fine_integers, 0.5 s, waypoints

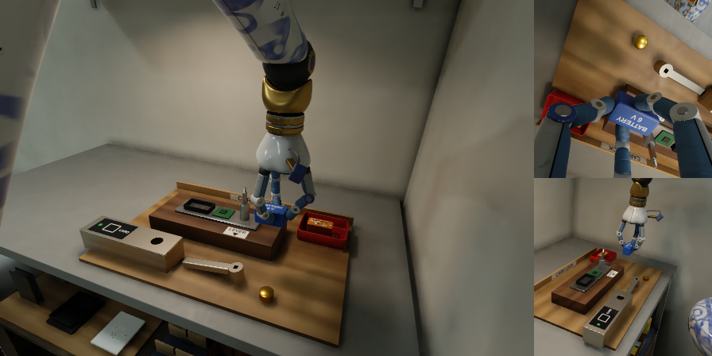R 486 -138 142, 0 0 -100, 16 99 0, 27, tips 0 -19 145, 20 11 146, -20 11 146. Camera 56 -186 411, 89 15 -43, 19 -98 4
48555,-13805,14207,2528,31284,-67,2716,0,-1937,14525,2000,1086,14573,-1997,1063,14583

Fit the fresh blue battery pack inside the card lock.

55157,-848,17687,2518,31293,12,1219,0,-1126,14129,599,587,13973,-619,453,13984
